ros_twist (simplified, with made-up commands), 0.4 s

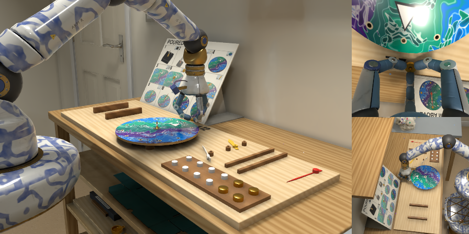R 623 43 35, -1 0 -100, 34 94 0, 18, tips 0 -18 132, 15 8 132, -14 8 132. Base. Camera -52 -783 355, 57 78 -28, 81 -59 -1

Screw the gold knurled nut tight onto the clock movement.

twist: {linear: {x: -0.039, y: -0.005, z: 0.093}, angular: {x: 0.02, y: 0.01, z: 0.50}}
gripper: {position: 0.003}
thumb: {thumb_x: 0.000, thumb_y: 0.000, thumb_z: 0.000}
index: {index_x: 0.000, index_y: 0.000, index_z: 0.000}
middle: {middle_x: 0.000, middle_y: 0.000, middle_z: 0.000}
cmd_vel: {linear: {x: 0.000, y: 0.000}, angular: {z: 0.000}}
